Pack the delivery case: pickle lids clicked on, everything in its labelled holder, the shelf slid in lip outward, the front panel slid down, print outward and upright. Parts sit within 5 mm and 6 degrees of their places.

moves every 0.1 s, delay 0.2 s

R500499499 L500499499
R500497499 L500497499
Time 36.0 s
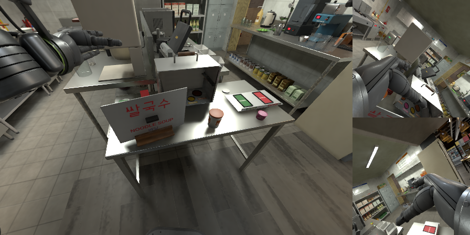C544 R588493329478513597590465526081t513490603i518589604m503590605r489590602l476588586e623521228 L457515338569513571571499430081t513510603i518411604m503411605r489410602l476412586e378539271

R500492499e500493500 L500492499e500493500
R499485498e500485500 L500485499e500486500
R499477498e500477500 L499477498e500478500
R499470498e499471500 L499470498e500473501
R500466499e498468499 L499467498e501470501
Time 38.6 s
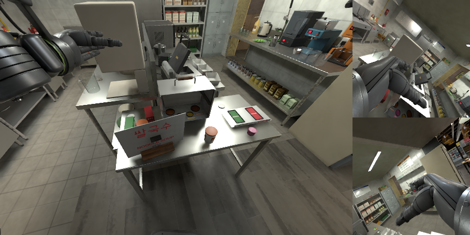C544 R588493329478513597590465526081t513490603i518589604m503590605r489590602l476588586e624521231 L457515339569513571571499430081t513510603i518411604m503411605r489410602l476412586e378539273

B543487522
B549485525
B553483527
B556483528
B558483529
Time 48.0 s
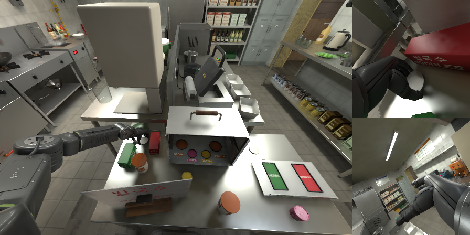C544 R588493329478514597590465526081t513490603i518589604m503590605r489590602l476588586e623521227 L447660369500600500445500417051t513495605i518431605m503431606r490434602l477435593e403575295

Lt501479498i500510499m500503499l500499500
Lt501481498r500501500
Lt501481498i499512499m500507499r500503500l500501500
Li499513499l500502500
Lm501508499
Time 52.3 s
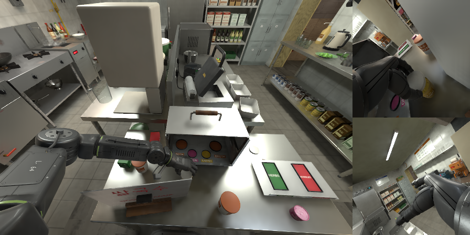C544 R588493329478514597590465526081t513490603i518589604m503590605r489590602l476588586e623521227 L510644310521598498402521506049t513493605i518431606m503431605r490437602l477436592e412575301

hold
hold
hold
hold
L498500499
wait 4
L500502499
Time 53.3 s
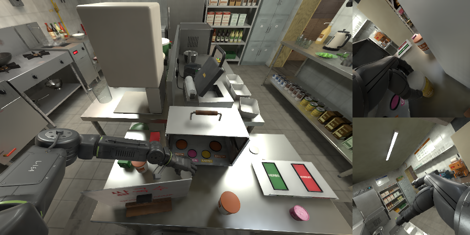C544 R588493329478514597590465526081t513490603i518589604m503590605r489590602l476588586e623521227 L510644310521598498402521506049t513493605i518431606m503431605r490437602l477436592e412575301

L500504499500500499500
L500506499
L500507498499500499500
L500507498499500499500
L500507499
L500507499500500499500
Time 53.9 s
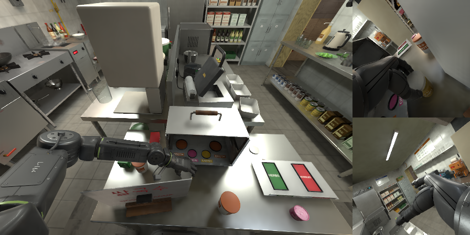C544 R588493329478514597590465526081t513490603i518589604m503590605r489590602l476588586e623521227 L510646310521598498403522505049t513493605i518431606m503431605r490437602l477436592e413577300

L500507499
L500507499
L499505499
L500504499
L501502499
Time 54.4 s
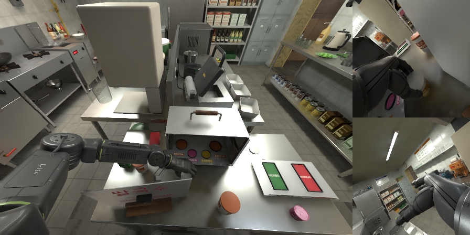C544 R588493329478514597590465526081t513490603i518589604m503590605r489590602l476588586e623521227 L510649310522597497403522505049t513493605i518431606m503431605r490437602l477436592e413579299

L504501499
L505500498
L505501498500500501500
L503501499500500504500e509494507
L502503499500500509500e515488512
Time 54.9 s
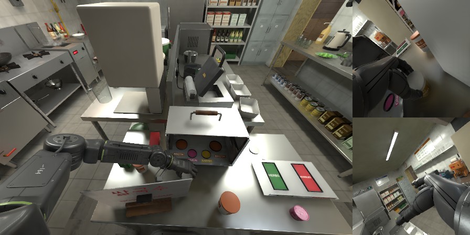C544 R588493329478514597590465526081t513490603i518589604m503590605r489590602l476588586e623521227 L512650310522598497403522505049t513493605i518431606m503431605r490437602l477436592e415580300

L502504499501500515500
L501503499501500516500
L500503499501500514500
hold
hold
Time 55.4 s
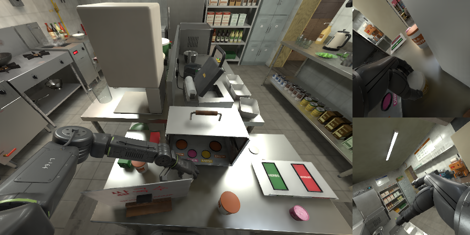C544 R588493329478514597590465526081t513490603i518589604m503590605r489590602l476588586e623521227 L512652310506600498400506506049t513493605i518431605m503431605r490438602l477436592e421576305

hold
Lt500481498r500502499
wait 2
Lt500490500i499507500m500504500r500501500
Lt500499500i500501500m500501500r500500501
Lt500501500i500499500m500499500r500499500l500499500
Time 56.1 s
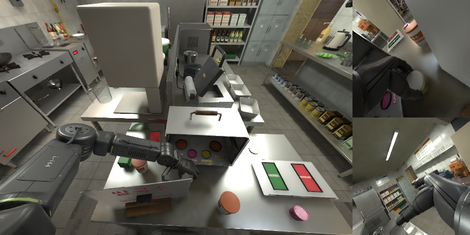C544 R588493329478514597590465526081t513490603i518589604m503590605r489590602l476588586e623521227 L512652310502600498400502506050t513493605i518431606m503431605r489438602l477436592e422575305

Lt500501500i500498500m500498500r500498500l500498500
Lt500502500i500498500m500498500r500497500l500497500
Lt500502500i500497500m500497500r500496500l500496500
Lt500504500i500495500m500495500r500491500l500491500
L499499499t500503500r500488500l500489499
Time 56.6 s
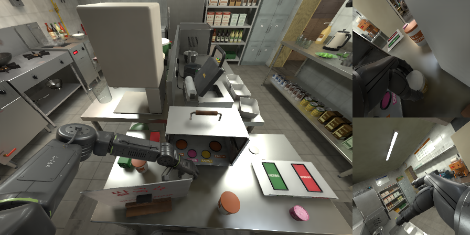C544 R588493329478514597590465526081t513490603i518589604m503590605r489590602l476588586e623521227 L512652310502600498400502506055t513496605i518428606m503428605r489435602l477433592e422575305

hold
Ll500496499
L499497499501500501500
L498493500502500502500
L498489500502500502500t500496500i500504500m500505500r500505500l500505501
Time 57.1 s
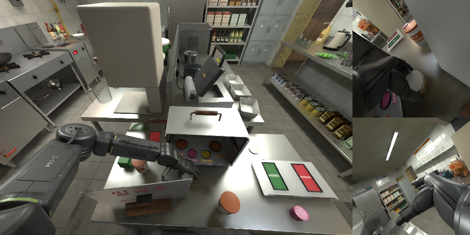C544 R588493329478514597590465526081t513490603i518589604m503590605r489590602l476588586e623521227 L512652310502600498400502506063t513499605i518424606m503424605r489423602l477422591e422575305

L498487499t500490500i500509500m500511500r500511500l500510501
L498489499501500501500t500489500i500511500m500512500r500512500l500511501
L498494499t500489500i500510500m500505500r500505500l500505500
L499499499t500497500i500505500m500505500r500505500l500504500
Lt500497500i500503500
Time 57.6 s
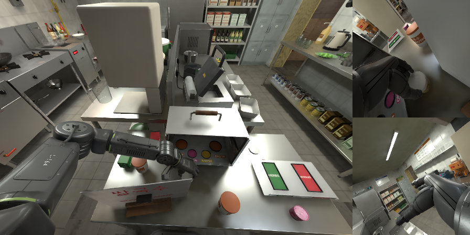C544 R588493329478514597590465526081t513490603i518589604m503590605r489590602l476588586e623521227 L511648310500600500400500506041t513488605i518434606m503435605r489434602l477433592e422573306

Lt500501500i500502500m500501500
Lt500493499i500505499m500501499r500501500
Lt500499500i500501500m500501500
L499499499t500498500i500499500m500501500
hold
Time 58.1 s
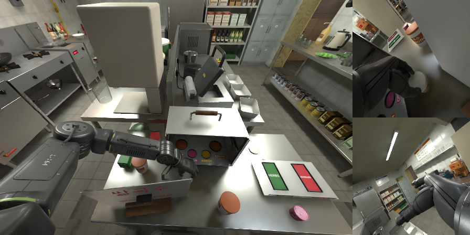C544 R588493329478514597590465526081t513490603i518589604m503590605r489590602l476588586e623521227 L511648310499600500400499506032t513483604i518440605m503437605r489437602l477435592e422573306

L499500499
L500503498
L501505498
L501506498
L500507499
L499508499
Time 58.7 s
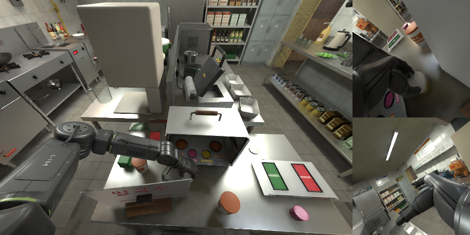C544 R588493329478514597590465526081t513490603i518589604m503590605r489590602l476588586e623521227 L512649310500600500400500506034t513484605i518438605m503438605r489437602l477435592e422574306

L499510499
L499512499t500499500m500499500
L498514499
L498516499t500498500m500498501
Li500498501
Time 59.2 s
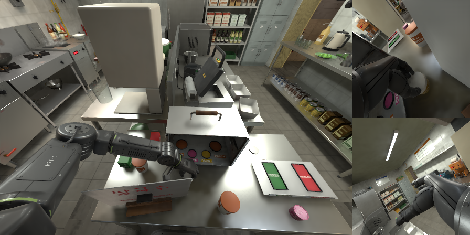C544 R588493329478513597590465526081t513490603i518589604m503590605r489590602l476588586e623521228 L512650311500600500400500506034t512486604i518439605m503439605r489437602l477435592e423574307

L498500500t501497500i500497501
Lt501495500m500497501
Lt501494500i500497501
Lm500498501
hold
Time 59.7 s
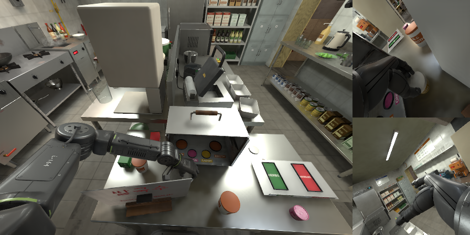C544 R588493329478514596590465526081t513490603i518589604m503590605r489590602l476588586e623521228 L512650310500600500400500506036t512485605i518437605m503437605r489437602l477435592e422574306

L500501499t501496499
L499497499t501502500i499493500m500494501r500494500l500495500
L499490499t501505500i499490500m500491500r500492500l500493500
L499484499t500507500i500492500m500490500
L499481499i500498500m500497499r500497500
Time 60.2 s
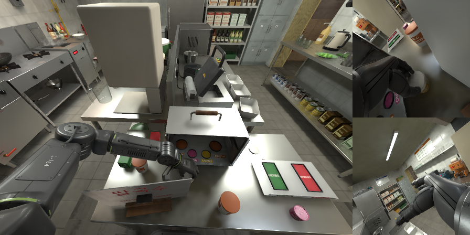C544 R588493329478514597590465526081t513490603i518589604m503590605r489590602l476588586e623521227 L512649310500600500400500506042t513485605i517431606m503431606r489433602l477431592e422574306

L499484498t499504500i501502500m500501500
Lm500503500
L499495499m500502500
hold
hold
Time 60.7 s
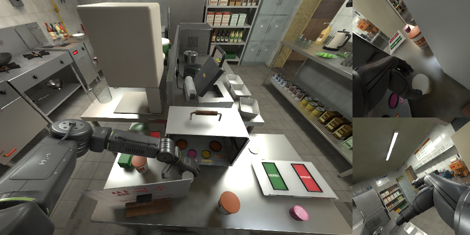C544 R588493329478514597590465526081t513490603i518589604m503590605r489590602l476588586e623521227 L512644310499600500400499506050t513492605i518430606m503429606r489430602l477428592e421571306

hold
R505511505496500498500t500502501i500498501m500497500r500497500l500498501
R511524511491500496500t500508501i500492501m500492500r500492500l500494503
R519540518486499494500t500507501i500494501m500499500r500494500l500496502
R523552522482498493500t500521503i500489502m500493500r500494500l500495502
R524561523480497492500t500503500i500498500m500496500r500498500l500501500
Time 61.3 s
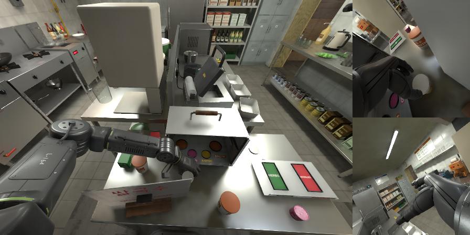C544 R590498331478519596589464528077t513494604i518584606m503585605r490585602l476584588e624524229 L512643310500600500400500506050t513492605i518430606m503430606r489430602l477428592e421571306

R522567521480497492500t500501500i500497500r500496500l500498501
R519570519480497493500t500497499i500502499m500499500l500498501
R517571517480496493500t501520499i500490500m500493500e504525507
R515573516480496493500t500499499i500500499m500498500l500502499e502511502
R513574514481495493500t500510500i500494500m500496500l500499501e501506502
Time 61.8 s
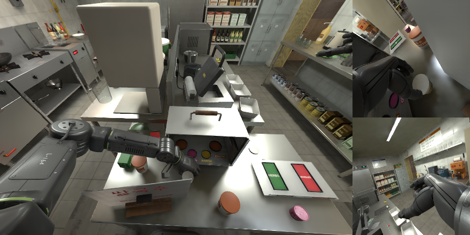C544 R599524340478546586584465541066t513502605i518579606m503581605r490579602l476581589e627538232 L512643310499600500400499506050t513492605i518430606m503430606r489430602l477428592e421571306

R512575512482496494500t499488499i500505499m500502500e502522508
R511575511482496494500i500503500m500501500e502540514
R509577511482495494500t500491499e501551516
R507577511482495494500e498552518
R505578510482495493500
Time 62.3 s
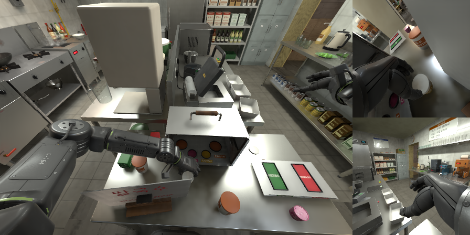C544 R605555346478568570578470554063t512502605i518578605m503578605r490579602l476580590e628548236 L512644310500600500400500506050t513492605i518430606m503430606r489430602l477428592e421571306

R504577509483495493500
R502577508483494493500
R502577508483494493500
R502577507483494492500
R502577507483495492500
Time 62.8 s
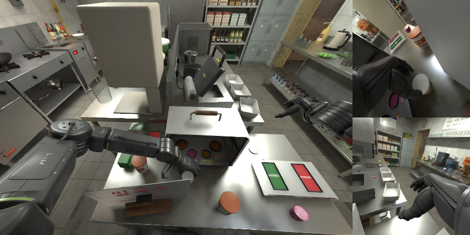C544 R607587350480585550571478567065t513500604i518578605m503578605r490579602l477580590e625566242 L512643310500600500400500506050t513492605i518430606m503430606r489430602l477428592e421571306

R503577506483495492500
R503578505483495492500
R504578503483494491500
R505577502483494491500
R506575500483494490500e479525523
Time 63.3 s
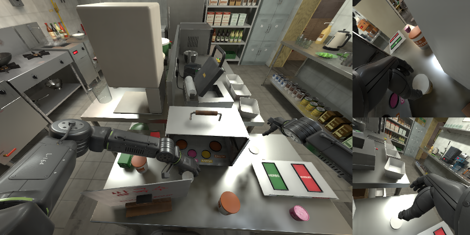C544 R609619352487595527564488576065t513500604i518578605m503578605r490579602l477580590e619580249 L512643310499600500400499506050t513492605i518430606m503430606r489430602l477428592e421571306

R507570500484494491500
R507559499486495492500
R506544498489496494500
R504527498
R501513498497499497500
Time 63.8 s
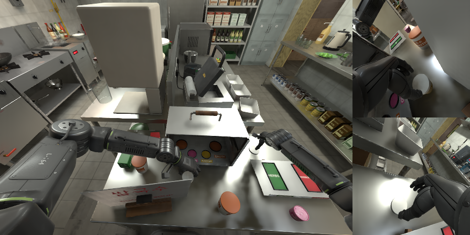C544 R613648352497600504556498583065t513500604i518578605m503578605r490579602l477579590e611589257 L512644310499600500400499506050t513492605i518430606m503430606r489430602l477428592e421571306

hold
hold
hold
hold
hold
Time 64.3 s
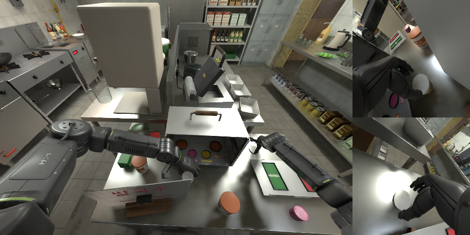C544 R614653352500600500555500583065t513500604i518578605m503578605r490579602l477579590e610591258 L512644310499600500400499506050t513492605i518430606m503430606r489430602l477428592e421571306

R499498499
hold
R499497498
hold
hold
R499499499
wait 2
R499507501
R500514502
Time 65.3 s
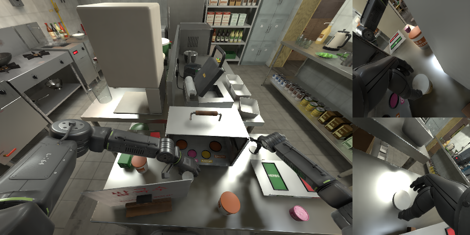C544 R613653351500600500555500583065t513500604i518578605m503578605r490579602l477579590e610590258 L512644310499600500400499506050t513492605i518430606m503430606r489430602l477428592e421571306

R500519502
R500519501
R499514499
hold
hold
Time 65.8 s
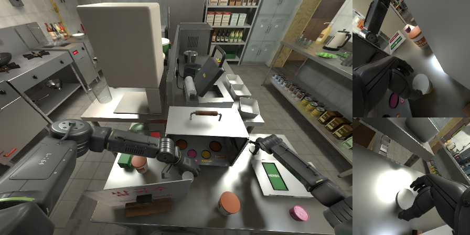C544 R614659352500600500555500583065t513500604i518578605m503578605r490579602l477579590e607593260 L512644310499600500400499506050t513492605i518430606m503430606r489430602l477428592e421571306

Rt500504500i500498500m500497500r500497500l500498501
Rt500509500i500492500m500492500r500492500l500493502
Rt500513500i500488500m500488500r500488500l500489502
Rt500512500i500489500m500488500r500488500l500493501
Rt500503500i499500500m500501500r500496500l500497500
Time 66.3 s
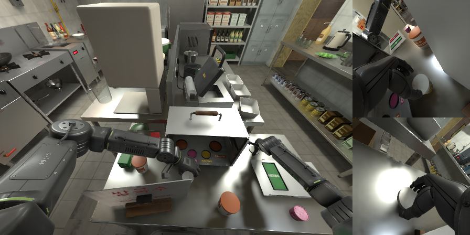C544 R614660352500600500555500583052t513507604i518572605m503571605r490572602l477573592e607594260 L512644310499600500400499506050t513492605i518430606m503430606r489430602l477428592e421571306

R499499499500500501500t501511500i500498500m500501500
Rt501518498i500494500m500499499
Rt501518498i500491500m500496499
Rt500518498i500488499m500493499r500499500l500498500
Ri499487499m500492499r500498500
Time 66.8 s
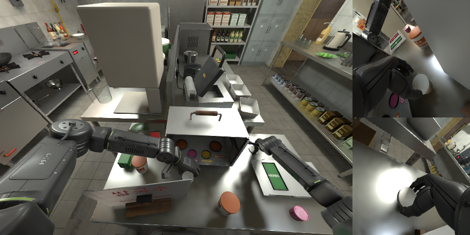C544 R614660352499600500555500583050t513510604i518573606m503572605r490568602l477570592e607593260 L512644310499600500400499506050t513492605i518430606m503430606r489430602l477428592e421571306

hold
hold
R499487498
R500476495501500499500
R502470482
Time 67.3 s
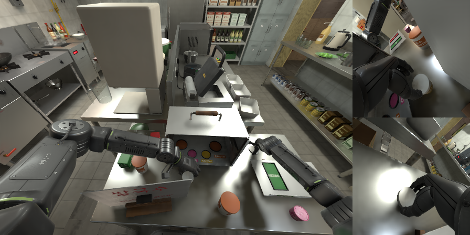C544 R614659352499600500555501583050t512509605i517572605m503571605r490566602l477568592e607593260 L512644310499600500400499506050t513492605i518430606m503430606r489430602l477428592e421571306

R504471465502500498500
R506474448503500498500
R506477437504500497500e536458449
R506480430504500497500
R505482428504500497500
